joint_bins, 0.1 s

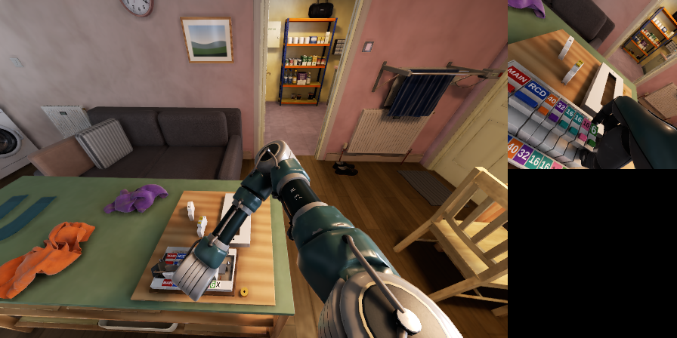R joints 85 32 -123 128 43 -98 147, 398 -112 889, 0 -4 -100, 75 -66 2, 23, tips 14 21 123, 15 72 125, 6 45 63, -10 43 56, -22 42 51. Torso joints 758. Base. Camera 117 -56 1492, 61 -49 -62, -63 -78 0

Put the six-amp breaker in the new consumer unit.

128 128 128 128 128 128 128 20 128 128 128 128 128 128 128 128 128 128 128 128 128 128 128 128 128 128 128
